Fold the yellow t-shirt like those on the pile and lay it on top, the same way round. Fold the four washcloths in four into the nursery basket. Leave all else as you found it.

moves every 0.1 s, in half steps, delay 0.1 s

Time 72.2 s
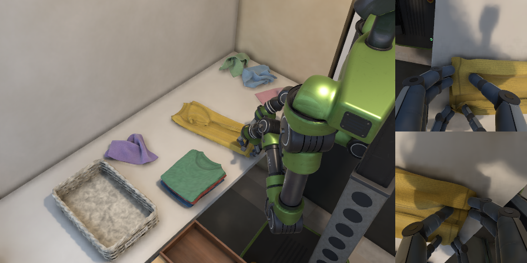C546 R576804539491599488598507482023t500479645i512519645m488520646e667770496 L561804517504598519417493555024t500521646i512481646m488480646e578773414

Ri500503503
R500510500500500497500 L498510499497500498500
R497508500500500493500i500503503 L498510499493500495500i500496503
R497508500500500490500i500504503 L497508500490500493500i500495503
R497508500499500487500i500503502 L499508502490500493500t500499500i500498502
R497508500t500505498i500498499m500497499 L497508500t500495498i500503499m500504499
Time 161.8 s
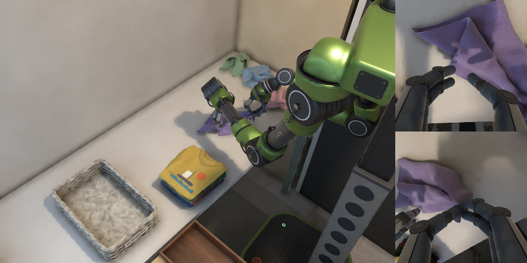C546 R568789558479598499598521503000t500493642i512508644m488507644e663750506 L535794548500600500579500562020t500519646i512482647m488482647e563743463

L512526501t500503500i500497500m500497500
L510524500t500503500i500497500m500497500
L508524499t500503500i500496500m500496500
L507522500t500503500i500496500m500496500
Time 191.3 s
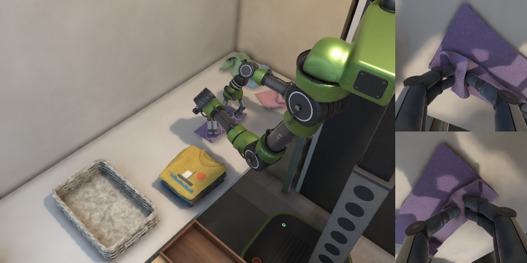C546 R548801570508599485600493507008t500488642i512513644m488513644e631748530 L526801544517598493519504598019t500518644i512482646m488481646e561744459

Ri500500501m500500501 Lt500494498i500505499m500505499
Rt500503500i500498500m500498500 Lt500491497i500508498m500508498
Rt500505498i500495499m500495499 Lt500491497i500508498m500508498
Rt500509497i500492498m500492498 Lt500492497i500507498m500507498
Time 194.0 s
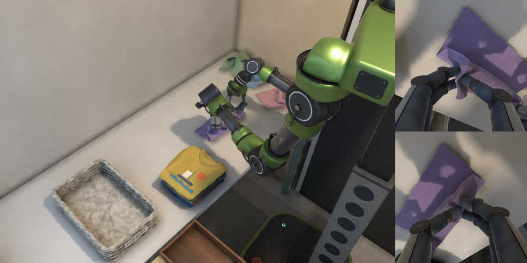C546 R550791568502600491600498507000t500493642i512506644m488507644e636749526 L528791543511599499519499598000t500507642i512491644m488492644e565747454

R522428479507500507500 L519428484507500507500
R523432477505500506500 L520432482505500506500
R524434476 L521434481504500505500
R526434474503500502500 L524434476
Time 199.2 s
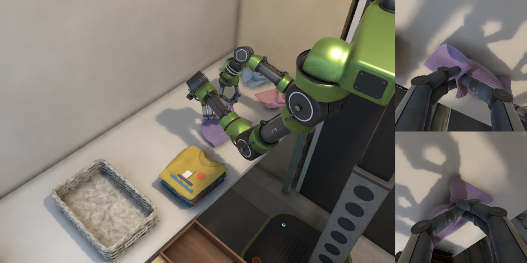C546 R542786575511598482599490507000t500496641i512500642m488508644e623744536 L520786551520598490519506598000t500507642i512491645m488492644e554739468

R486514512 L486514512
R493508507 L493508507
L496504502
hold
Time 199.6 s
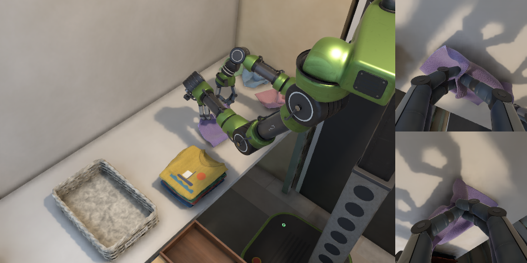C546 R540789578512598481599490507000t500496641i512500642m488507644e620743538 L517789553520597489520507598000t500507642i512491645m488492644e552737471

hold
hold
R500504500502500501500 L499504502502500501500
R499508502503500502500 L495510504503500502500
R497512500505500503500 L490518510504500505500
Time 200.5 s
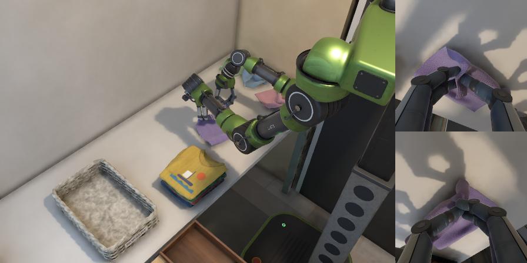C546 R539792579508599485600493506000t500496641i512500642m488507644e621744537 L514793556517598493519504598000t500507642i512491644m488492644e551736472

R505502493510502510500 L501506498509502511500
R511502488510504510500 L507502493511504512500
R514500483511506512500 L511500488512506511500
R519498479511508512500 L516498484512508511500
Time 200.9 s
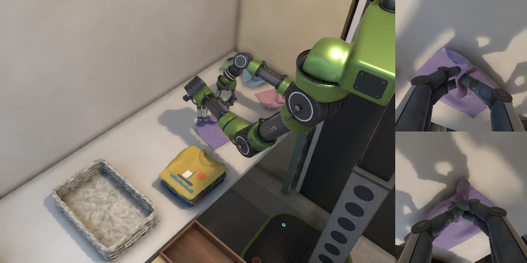C546 R539792578503599490600498505000t500496641i512500642m488507644e624745535 L514794556511599498520500598000t500507642i512491644m488492644e553738470

R523498474512508514500 L518498481512508511500
R527498472512508511500 L521498478512508511500
R527498472512508511500 L522498476512508511500
R527498472512508511500 L521498478512508511500
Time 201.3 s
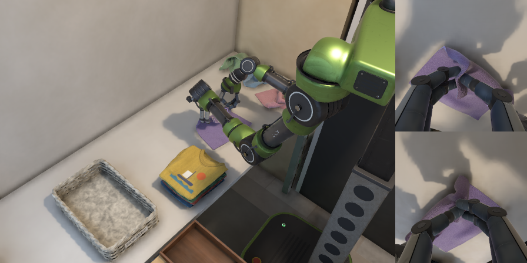C546 R542792575496600496600504501000t500496641i512500642m488507644e632748529 L516793553505600504525495597000t500507642i512491644m488492644e557742464

R525498471512506511500 L519500479512506511500
R524502473512504511500 L519502479512504511500
R524506473512502511500 L521506478512502511500
R526514474512500511500 L521510478512500511500
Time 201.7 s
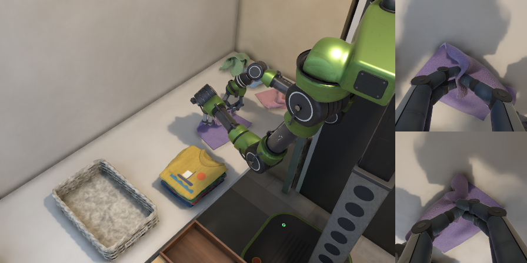C546 R546792571491600503600510498000t500496641i512500642m488507644e639750523 L519793550500600510528491596000t500507642i512491644m488492644e562745458

R527518472514500512500 L522516476514500512500
R528524471514500512500 L522520476514500512500
R525526471514500512500 L523522477512500511500
R524528473512500511500 L521522478512500511500
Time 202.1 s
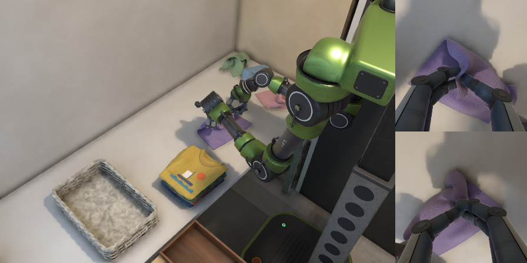C546 R549795567484598510599516499000t500496641i512500642m488507644e648751518 L522796547494598516529486595000t500507642i512491644m488492644e567748450

R522526476510500510500 L518520481510500510500
R518524481 L514518483
R514518488507500505500 L511514488507500505500
R509512491
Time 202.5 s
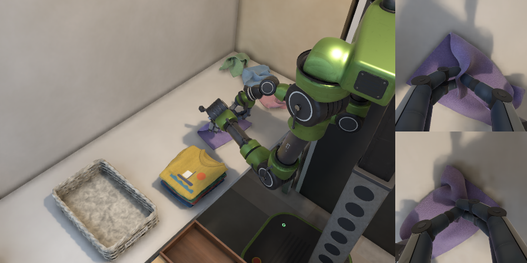C546 R552798564480597514598520500000t500496641i512500642m488507644e655751513 L525799545489597521529483594000t500507642i512491644m488492644e572750444

R505506496502500501500
R502502497
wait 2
R502502497 L502502497
R505502496 L503502495
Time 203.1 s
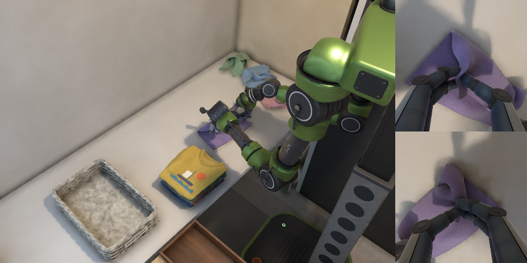C546 R553799563479597515598521500000t500496641i512500642m488507644e657751512 L525799544489597522530482594000t500507642i512491644m488492644e573750442

R509502491 L505502489
R512504489 L506504487
R515504486 L509504484
R515504486 L509506484
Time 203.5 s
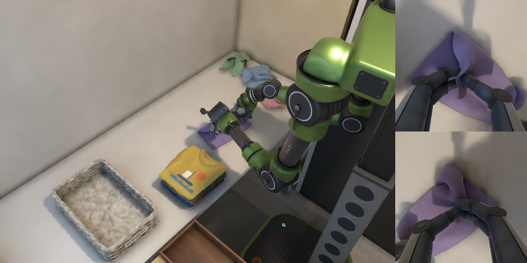C546 R554800562479597515598521500000t500496641i512500642m488507644e658751512 L526800543488597523530482594000t500507642i512491644m488492644e573750442

R514504488 L508504486
R510504490 L505504489
R507502493 L503502492
hold
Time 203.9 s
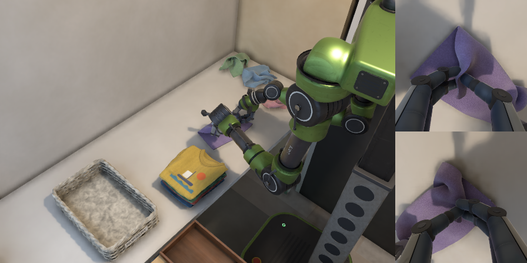C546 R556800560479597515598521500000t500496641i512500642m488507644e660750510 L527800541489597523530482594000t500507642i512491644m488492644e575750440

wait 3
Rt500516491i500492496m500484493 Lt500481489i500516492m500515493
Rt500510495i500496498m500488495 Lt500484492i500514494m500513495
Rt500509496i500497499m500490496 Lt500486493i500512495m500511496
Rt500501500i500503501m500496499 Lt500494498i500506498m500505499
Rt500493503i500509503m500503501 Lt500503502i500499501m500498501
Rt500490504i500511504m500506502 Lt500507503i500496502m500495502
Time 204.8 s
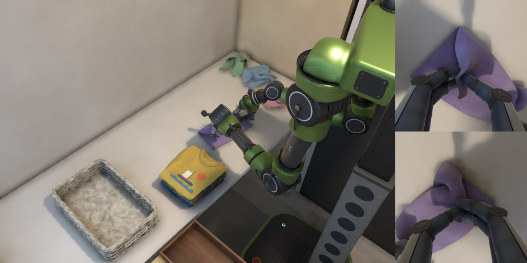C546 R556800560479597515598521500000t500495642i512503643m488508645e661750510 L527801541489597522530482594000t500508643i512491645m488491645e575750439

Rt500490504m500506501 Lt500507503i500496502m500495502
Rt500494502m500504501 Lt500506502i500496501m500496501
R501500498t500496500i500504500m500504500 L501498498t500505500i500496500m500496500
Ri500503500 Lt500503500
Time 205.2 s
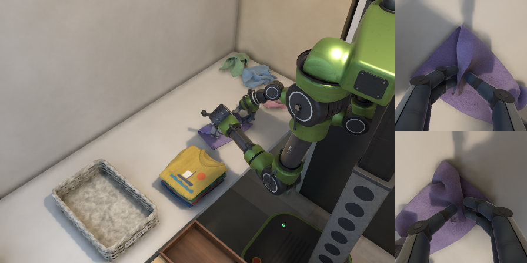C546 R556800560479597515598521500011t500485646i512513647m488513647e661750510 L527801541489597523530482594011t500515646i512487647m488486647e575750439

Rt500498500
hold
R503500500t500497500i500503500m500503500 L501500498t500502500i500497500m500497500
Ri500503500
R503498500t500498500 Lm500498500
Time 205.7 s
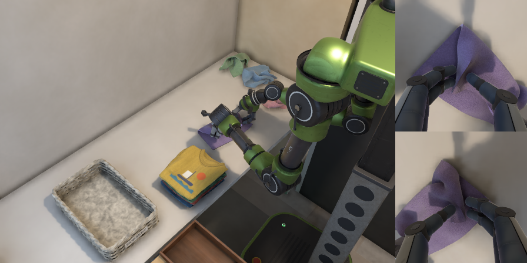C546 R556800560479597515598521500017t500482645i512516647m488517646e661750510 L527800541489597523530482594018t500518646i512483647m488483646e575750439

L501500498
Rt500497500i500503500m500503500 Lt500503500i500497500m500497500
Ri500503500 L502498497
R502500497
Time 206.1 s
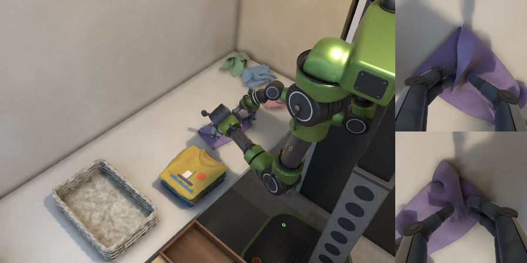C546 R556800560479597515598521500022t500480645i512519647m488519646e661750510 L527800540489597523530482594022t500520646i512481647m488481647e575750439

Lm500499500
Rt500497500i500503500m500503500 Lt500503500i500497500m500497500
R503498500 L501500498
Rt500495500i500505500m500505500 L500498497t500505500i500495500m500495500
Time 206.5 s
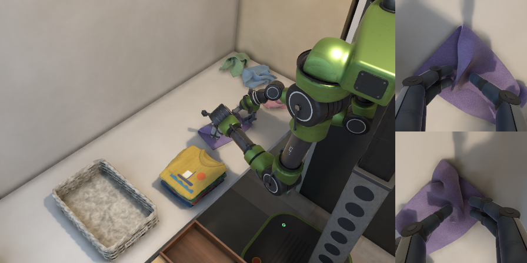C546 R557800560479597515598521500028t500477645i512522647m488522646e661750510 L527800540488597523530482594028t500523646i512478647m488478647e575751439

R503496500
R504494501 L501494496
R506488499 L502490494m500499500
R507480500 L502480494
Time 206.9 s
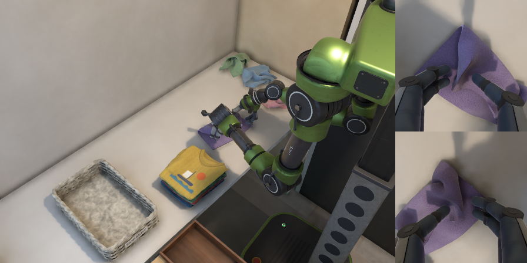C546 R557799560479597515598521500036t500473645i512526647m488526646e661750510 L527799540489597523530482594036t500527646i512474647m488474647e575751439

R510470500 L502470494
R512462501 L503460492
R513454502 L501454491
R513448502 L501448491
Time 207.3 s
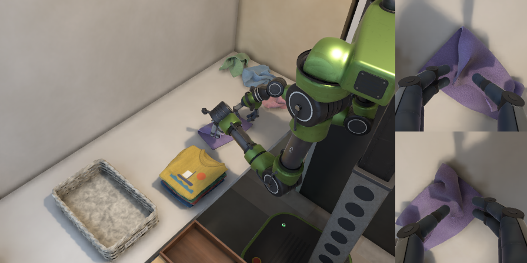C546 R558795560479597515598521500036t500473645i512526647m488526646e662750509 L527795539488597523530482594036t500527646i512474647m488474647e576751438

R515444503 L501446491
R514446505i500501500m500501500 L501446491t500501500i500499500m500499500
R512450504 L503450492
R510458502 L503456492
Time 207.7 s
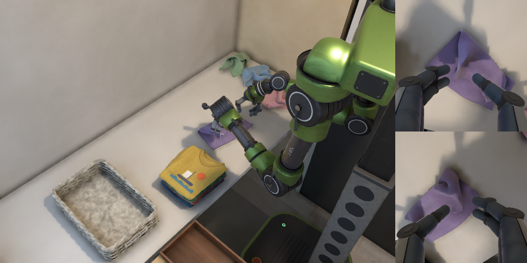C546 R560787561479597515598521500036t500473645i512526647m488526647e663750509 L527787538488597523530482594037t500528646i512474647m488474647e576751438

R509468501 L502466494
R507478500 L501478496
hold
R503494500
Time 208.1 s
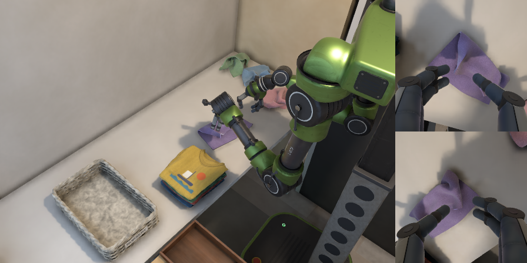C546 R562782561479597515598521500037t500473645i512527647m488527647e662750509 L527782537488597523530482594038t500528646i512473647m488473647e575751438

hold
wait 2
R501502498500496500500 L501502498500498500500
R500504497500494497500 L500504497498496499500i500501500
R501508496498486496500 L497508493497490498500
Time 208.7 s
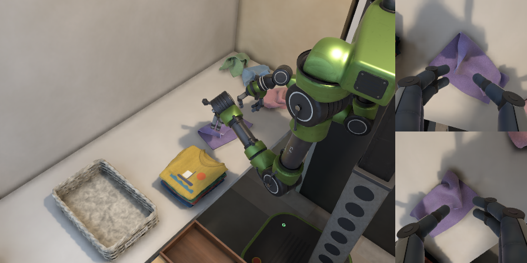C546 R562781561479597515598521500037t500473645i512527647m488527647e662750509 L527781537488597523529482594038t500528646i512473647m488473647e575751438

R499510494497480493500 L496510492495486497500
R500514493499472492500 L495514489495480494500
R499516492498466489500t500501500i500499500m500499500 L495518487491476491500t500499500m500501500
R500520490496462488500 L493520485490470490500
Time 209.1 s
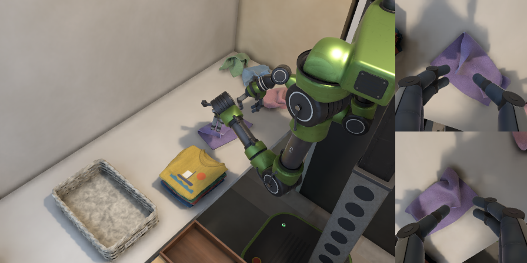C546 R562782560481597513598518509037t500473645i512527647m488527647e660750509 L527782536489597520523483596037t500528646i512474647m488473647e575751438

R499522487495458487500 L492522484490468490500
R499522487496454485500 L490522483490466490500
R499524487496452485500i500499500 L490524483490464490500t500499500i500501500m500501500
R499524487496452485500 L491524481488464489500
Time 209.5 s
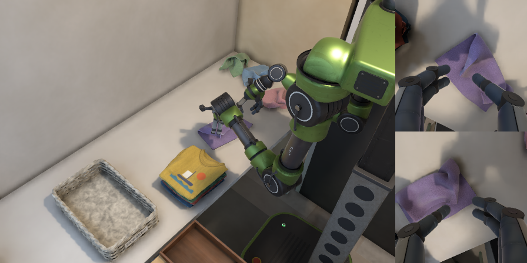C546 R562786559485599508595512529035t500474645i512526647m488526647e656751512 L525786534492599513507487599036t500527646i512474647m488474647e575751438

R499524487494452484500 L490524483488464489500
R499522487494456484500m500499500 L490522483490466490500
R499520487496458485500 L492520484491468491500
R500518490496464488500 L493518485493472493500
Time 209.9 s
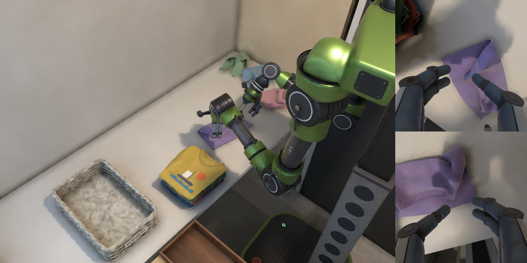C546 R561789557492600503586505551035t500474645i512525647m488526646e650751516 L524789531496600506488494599035t500526646i512475647m488475647e575750439

R500516490497468490500 L494516488493476493500t500499500i500501500m500501500
R500512493499476492500t500504499i500497499m500497499 L494512491493482495500
R499510494499482494500t500501500i500499500m500499500 L496508492495488497500
L499506494
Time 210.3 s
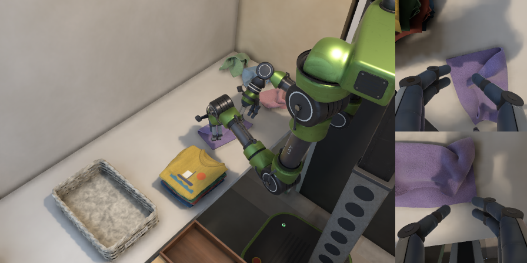C546 R561792555498600500575501566033t500474645i512525647m488525646e646751519 L523792529499600502474498597033t500526646i512475647m488475647e574750440

hold
hold
hold
hold
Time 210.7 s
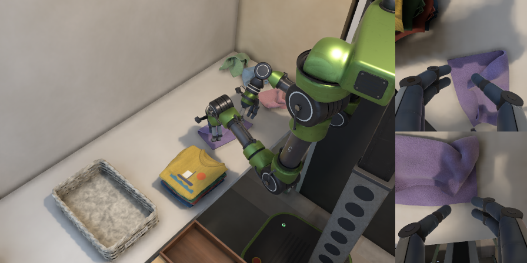C546 R561793555500600500572500569032t500475645i512524647m488524646e645751520 L522793528500600500471500596033t500525646i512476647m488476647e574750440

R503504500500498500500 L500504500
R504510498 L502510501
R507518497500494500500 L500518503
R508524499501492498500 L502524504
R510530500501490498500 L502530504
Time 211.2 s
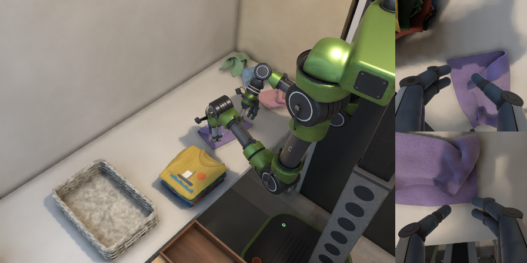C546 R562794555500600500571500570032t500475645i512524647m488524646e645751519 L522794529500600500471500596033t500525646i512476647m488476647e574750440

R510534500501490498500 L504534505498500499500
R508534499500490500500 L502534504
R507532497500492500500 L502530504
R506526499 L502526501
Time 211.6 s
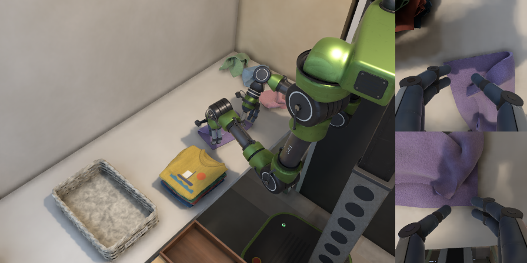C546 R563799555500600500567499574032t500475645i512524647m488524646e645751519 L523799529501600500471501596033t500525646i512476647m488476647e574750440

R503522500 L503522500
R503520500 L501520498
R501518498 L501518498
R501516498 L501516498
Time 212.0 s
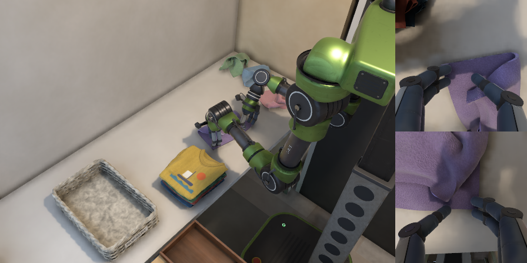C546 R563802555501600500566499575032t500475645i512524647m488524646e646751519 L523803530501600499471501596033t500525646i512476647m488476647e574750441

R501514498 L501516498
R501512498 L501512498
L501508498
R501506498
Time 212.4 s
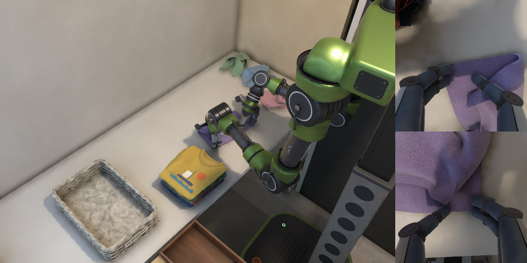C546 R563804555500600500566499575032t500475645i512524647m488524646e646751519 L523804530501600500471501596033t500525646i512476647m488476647e574750441

hold
L501506498
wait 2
Rt500503500i500498500m500498500 Lt500497499i500502499m500502500
Rt500509498i500493499m500493499 Lt500493498i500506499m500505499
Rt500514495i500489497m500489497 Lt500489497i500508498m500508498
Rt500514495i500488497m500489497 L500506500t500490497i500508498m500508498
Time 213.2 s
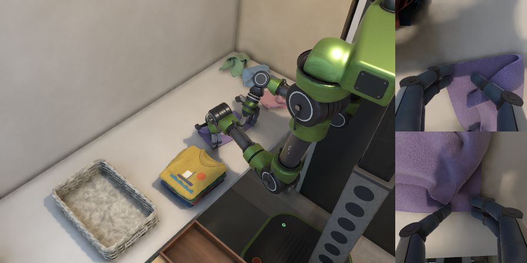C546 R563805555500600501566499575028t500477645i512523646m488522646e646751519 L523805530500600500471500596029t500523645i512477646m488477646e574750441

Rt500509497 Lt500489497i500509498m500509498
Rt500502500i500497500m500497500 Lt500494498i500506499m500506499
Rt500498502i500500501m500501501 Lt500499500i500502500m500502500
Rt500497502i500501501 Lt500501501i500500501
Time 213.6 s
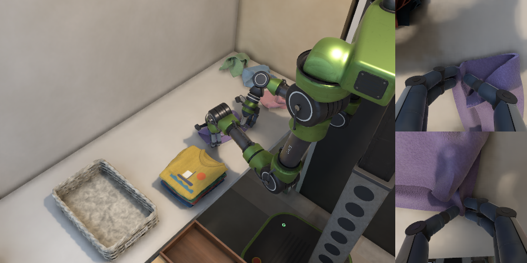C546 R563805555500600500566499575006t500489641i512513644m488512644e646751519 L523805530501600500471501596007t500511642i512487644m488486644e574750441

Rt500496502i500502501m500503501 L502502501t500503502i500498501m500498501
Rt500495503i500503502m500503502 Lt500507503i500495502m500495502
R500502497t500495503i500504502m500504502 Lt500508504i500495503m500495503
Rt500495502i500504502 Lt500508503i500494503m500495503
Rt500500501i500501501m500500501 L500504500t500501501i500499501m500499501
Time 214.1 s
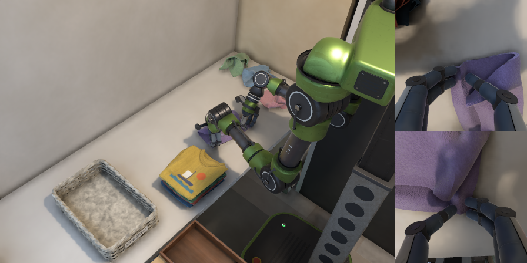C546 R563805555500600500566499575014t500484645i512515645m488516646e646751519 L523805530500600500471500596015t500516645i512484646m488484646e574750441

Rt500505498i500497499m500496499 Lt500493498i500505499m500505499
Rt500509497i500493498m500493498 Lt500488495i500510497m500509497
Ri500494498 Lt500490496i500508497m500508497
Rt500507497i500493498m500493498 Lt500492497i500507498m500507498
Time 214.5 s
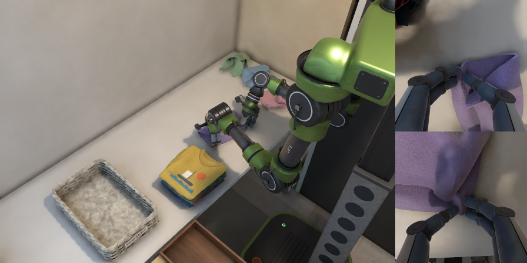C546 R563805555500600500566499575005t500489643i512512645m488512645e646751519 L522805530501600500471501596004t500510642i512489645m488489645e574750441

Rt500505498i500495499 Lt500496499i500504499m500504499
Rt500508497i500492498m500494498 L500502500t500491497i500508498m500507498
Li500508497
R500502497t500514493i500488495m500490496 Lt500486494i500512495m500511496
Rt500514493i500488495m500489496
Rt500520489i500483492m500485493 L502502501t500482490i500516493m500515493
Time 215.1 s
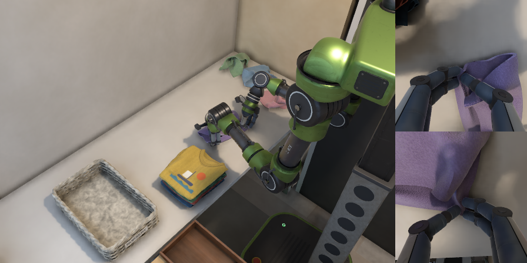C546 R563805555500600500566499575000t500492642i512510645m488508644e646751519 L522805530501600500471501596000t500507642i512491645m488491644e574750441

Rt500521488i500482492m500484492 L500502503
Rt500523486i500480490m500482491 Lt500479487i500520491m500518491
Lt500478486i500520490m500518491
hold
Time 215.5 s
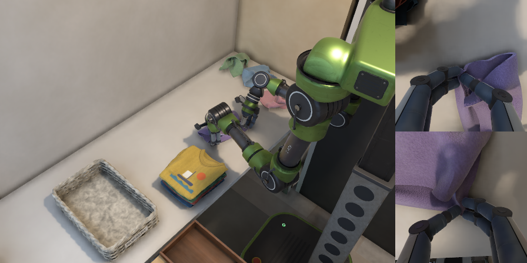C546 R563805554500600500566499575000t500492642i512510644m488508644e646751519 L522805531501600500471501596000t500507642i512491645m488492644e574750441

L500502500i500520490m500518491
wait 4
R498496499 L500496500
R496488502 L499490502502500501500
R493476507500502500500 L497478505
R490464510 L495468507503500502500
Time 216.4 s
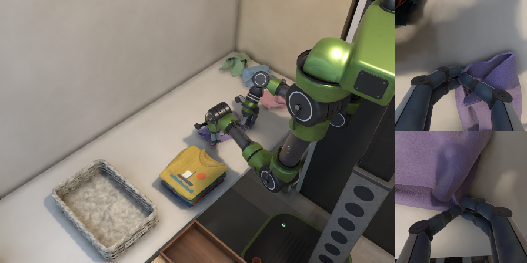C546 R563804554501600500566499575000t500492642i512510644m488508644e646751519 L522805531501600500471501596000t500506642i512492644m488492644e573750442

R488450516500504500500 L494456508503500502500
R485440518499506502500 L493448510506500502500
R482432522499506502500 L491440513506500502500
R481430523499508502500 L490438515506500502500
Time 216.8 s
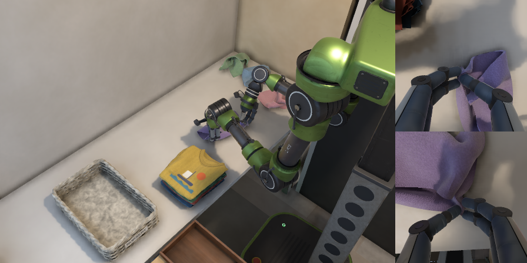C546 R561798557500600500567500574000t500492642i512510644m488508644e643751521 L521799532500600501471499596000t500506642i512492644m488492644e573750442

R481430523500506500500 L490438515506500502500
R480430525500508500500 L488438516
R477432526500508500500 L488440516504500501500
R476432527500508500500 L486440520504500501500
